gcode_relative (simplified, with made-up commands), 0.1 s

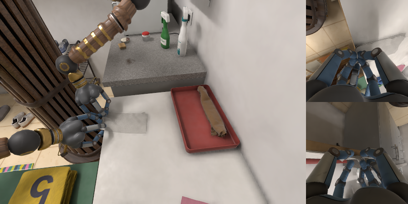R 430 -184 833, 31 72 -62, -48 68 55, 34, tips 0 -27 179, 27 0 179, 0 27 179, -27 0 179. L 408 -113 844, 38 -11 -92, 55 82 13, 4, tips 0 13 175, 11 0 174, 1 -10 174, -11 4 173. Base. Camera 834 -444 1419, -26 62 -74, 94 33 -5

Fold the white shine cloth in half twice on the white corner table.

T1 G91 G1 X0.0 Y0.0 Z0.0 A0.0 B0.0 C0.0 S32.2
T1 M100 (thumb) 0.0 2.5 0.0
T1 M100 (index) -1.4 0.0 0.0
T1 M100 (middle) 0.0 -1.4 0.0
T1 M100 (ring) 1.9 0.0 0.0
T2 G91 G1 X0.0 Y0.0 Z0.0 A0.0 B0.0 C0.0 S0.0
